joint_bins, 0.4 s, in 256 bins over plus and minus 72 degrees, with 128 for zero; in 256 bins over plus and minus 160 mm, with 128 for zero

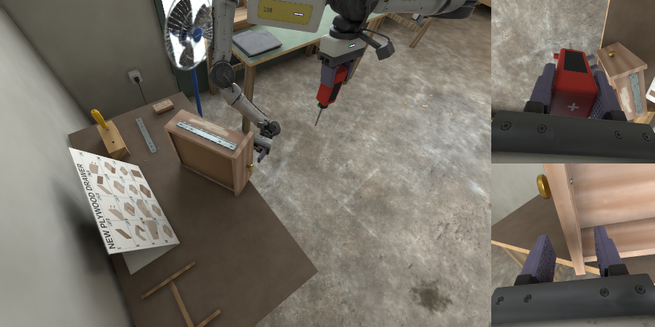R joints 45 1 -111 60 -31 -97 -51, 528 -19 881, 95 -31 0, -31 -95 -5, 50. L joints 111 33 -96 96 97 -98 -81, 548 163 1335, 13 15 -98, 61 -79 -4, 42. Torso joints 501. Base. Camera 1087 9 1700, -53 -6 -85, -18 98 5

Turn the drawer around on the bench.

129 127 129 122 129 133 129 134 128 128 128 128 128 128 128 87 128 128 128 128
